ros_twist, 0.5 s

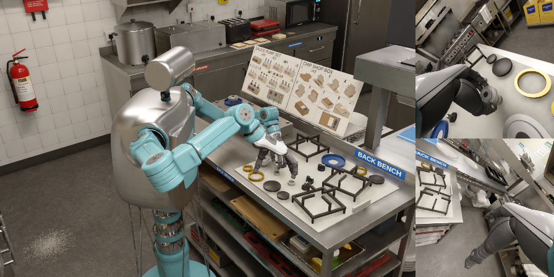R 492 -283 319, 0 0 -100, 100 0 0, 96, tips 15 -12 123, 21 106 124, 4 106 125. L 479 176 66, 0 0 -100, -57 82 0, 40, tips 15 -19 124, 22 -75 125, 4 -74 125. Base. Camera 546 -1344 1006, -21 86 -47, 98 21 -5

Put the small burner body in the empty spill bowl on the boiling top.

right_twist: {linear: {x: 0.000, y: 0.000, z: 0.000}, angular: {x: 0.00, y: 0.00, z: 0.00}}
right_gripper: {position: 0.096}
right_thumb: {thumb_x: 0.000, thumb_y: 0.000, thumb_z: 0.000}
right_index: {index_x: 0.000, index_y: 0.000, index_z: 0.000}
right_middle: {middle_x: 0.000, middle_y: 0.000, middle_z: 0.000}
left_twist: {linear: {x: -0.027, y: 0.160, z: 0.116}, angular: {x: 0.00, y: -0.01, z: 0.26}}
left_gripper: {position: 0.025}
left_thumb: {thumb_x: 0.000, thumb_y: 0.000, thumb_z: 0.000}
left_index: {index_x: 0.000, index_y: 0.000, index_z: 0.000}
left_middle: {middle_x: 0.000, middle_y: 0.000, middle_z: 0.000}
cmd_vel: {linear: {x: 0.000, y: 0.000}, angular: {z: 0.000}}
